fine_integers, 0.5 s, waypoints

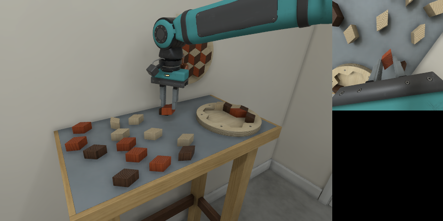R 514 265 76, 0 0 -100, 66 75 0, 29. Camera -51 461 342, 85 -28 -44, -30 -95 2
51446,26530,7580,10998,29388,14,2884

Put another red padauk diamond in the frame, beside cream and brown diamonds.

52274,14344,8162,19310,24785,-89,2284
